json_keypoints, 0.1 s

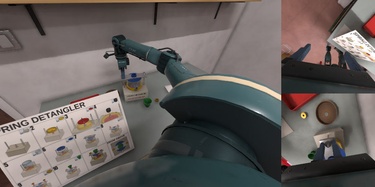R 552 -465 175, 0 1 -100, 79 -61 0, 24. L 463 230 390, 0 0 -100, 0 -100 0, 110. Base. Head -51 41. Camera 82 -65 551, 47 -58 -66, -78 -63 0
{"right": {"points": [551.4, -465.7, 295.1, 534.2, -451.0, 175.2, 569.1, -478.0, 175.0]}, "left": {"points": [463.4, 230.0, 509.8, 463.4, 165.0, 389.9, 463.4, 295.0, 389.8]}, "base": [0.0, 0.0, 0.000], "head": [-0.893, 0.724]}

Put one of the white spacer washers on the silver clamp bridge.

{"right": {"points": [551.7, -466.1, 294.4, 530.9, -448.7, 174.6, 572.8, -481.0, 174.3]}, "left": {"points": [463.6, 229.9, 509.8, 463.6, 164.9, 389.8, 463.6, 294.9, 389.8]}, "base": [-0.2, -0.1, 0.000], "head": [-0.890, 0.722]}
